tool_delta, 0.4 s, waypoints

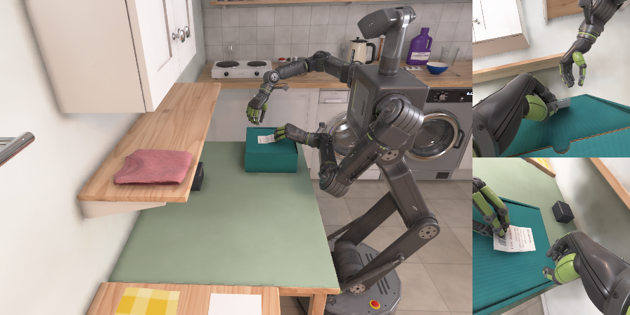R 96 647 1440, -4 100 -3, -66 -4 -75, 21, tips 15 29 124, 21 65 125, 4 65 125, -13 66 122, -28 67 109. L 182 677 1348, -70 49 52, 62 78 8, 0, tips 15 -40 124, 21 -51 126, 5 -53 124, -12 -51 121, -28 -49 109. Base. Camera 1625, -1 51 86, 100 3 0

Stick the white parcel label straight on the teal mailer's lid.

R536526511501501499501t500500500i500500500m500500499r500499500l500500500 L500500500t502491497i499507497m500503499l500500500 B500500500
